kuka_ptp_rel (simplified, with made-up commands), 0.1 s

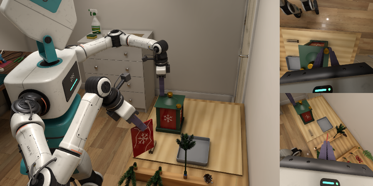R joints 67 58 -35 127 -93 95 22, 441 -195 335, 43 34 -84, 63 -78 1, 2. L joints 95 50 -93 88 -87 90 -143, 513 297 188, 0 0 -100, 1 100 0, 22. Torso joints 383. Base. Camera 524 -964 924, -9 86 -50, 100 6 -7

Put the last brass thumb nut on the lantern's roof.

R: PTP_REL {A1 0.02, A2 -0.02, A3 0.00, A4 -0.13, A5 0.02, A6 0.02, A7 -0.09}
R: GRIP(0.0)
L: PTP_REL {A1 0.03, A2 -0.10, A3 0.01, A4 -0.13, A5 0.03, A6 0.06, A7 -0.03}
L: GRIP(0.0)
